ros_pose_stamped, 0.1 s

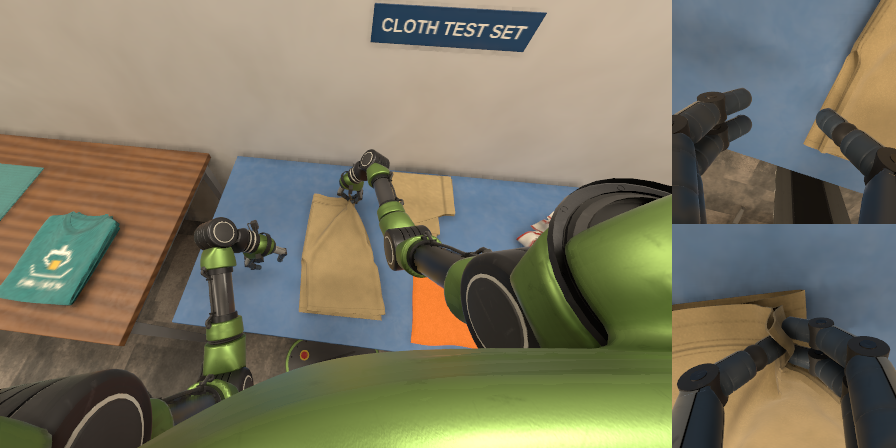R 637 -222 846, 0 0 -100, -38 -93 0, 0, tips 0 -5 141, 12 7 144, -12 6 143. L 413 117 953, 0 0 -100, -4 -100 0, 50, tips 0 34 146, 12 -33 147, -12 -33 147. Base. Head -15 62. Camera 96 -17 1714, 45 -12 -88, -26 -97 0
right_pose: {position: {x: 0.6365, y: -0.2224, z: 0.8455}, orientation: {x: 0.981, y: -0.193, z: -0.002, w: 0.001}}
right_gripper: {position: 0.0000}
right_thumb: {thumb_x: 0.0000, thumb_y: -0.0054, thumb_z: 0.1406}
right_index: {index_x: 0.0115, index_y: 0.0070, index_z: 0.1436}
right_middle: {middle_x: -0.0115, middle_y: 0.0062, middle_z: 0.1433}
left_pose: {position: {x: 0.4133, y: 0.1175, z: 0.9525}, orientation: {x: 1.000, y: -0.018, z: -0.002, w: 0.001}}
left_gripper: {position: 0.0499}
left_thumb: {thumb_x: 0.0000, thumb_y: 0.0342, thumb_z: 0.1458}
left_index: {index_x: 0.0115, index_y: -0.0329, index_z: 0.1466}
left_middle: {middle_x: -0.0115, middle_y: -0.0328, middle_z: 0.1465}
base: {forward: 0.0000, left: 0.0000, turn_left: 0.000}
head: {pan: -0.262, tilt: 1.081}

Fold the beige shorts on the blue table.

right_pose: {position: {x: 0.6371, y: -0.2245, z: 0.8363}, orientation: {x: 0.981, y: -0.192, z: -0.001, w: 0.001}}
right_thumb: {thumb_x: 0.0000, thumb_y: 0.0136, thumb_z: 0.1294}
right_index: {index_x: 0.0115, index_y: -0.0090, index_z: 0.1355}
right_middle: {middle_x: -0.0115, middle_y: -0.0097, middle_z: 0.1353}
left_gripper: {position: 0.0506}
left_thumb: {thumb_x: 0.0000, thumb_y: 0.0344, thumb_z: 0.1459}
left_index: {index_x: 0.0115, index_y: -0.0334, index_z: 0.1466}
left_middle: {middle_x: -0.0115, middle_y: -0.0334, middle_z: 0.1465}
base: {forward: -0.0001, left: -0.0002, turn_left: 0.000}
